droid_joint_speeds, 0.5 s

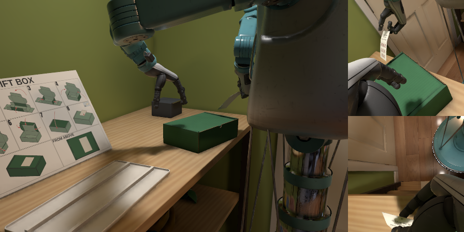R joints 91 21 -122 128 64 -101 -33, 331 -216 986, 67 -64 -37, -46 3 -89, 6, tips 15 32 125, 15 63 126, 7 43 74. L joints 76 31 -90 79 116 -67 -60, 426 91 967, -20 4 -98, 20 98 -1, 96, tips 15 12 123, 21 -104 125, 4 -106 125. Torso joints 397. Base. Camera -241 882 1181, 62 -75 -24, -77 -64 0

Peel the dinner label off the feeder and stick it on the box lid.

[-0.09, -0.46, 0.25, -0.81, 0.36, -0.06, -0.25, 0.93, 0.000, 0.000, 0.000, 0.000, -0.002, -0.002, 0.000, 0.000, 0.000, -0.05, -0.43, 0.02, -0.62, -0.05, -0.11, -0.32, 0.00, 0.000, 0.000, 0.000, 0.000, 0.000, 0.000, 0.000, 0.000, 0.000, 0.000, 0.000, 0.000, 0.000]
